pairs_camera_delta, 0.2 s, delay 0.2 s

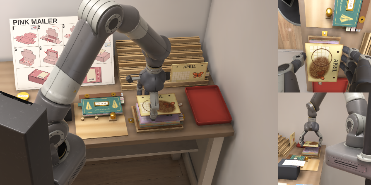R 43 40 1828, -6 72 69, -16 -69 71, 110, tips 0 -70 176, 30 63 178, 0 63 178, -30 63 178. Base. Camera 1363, 6 -73 -68

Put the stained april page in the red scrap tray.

position x=+14 y=-4 z=+6 rotation rx=-0.4 ry=+3.6 rz=+3.4 grip=-15 thumb thumb_x=+0 thumb_y=+13 thumb_z=+1 index index_x=+0 index_y=-7 index_z=+0 middle middle_x=+0 middle_y=-7 middle_z=+0 ring ring_x=+0 ring_y=-7 ring_z=+0
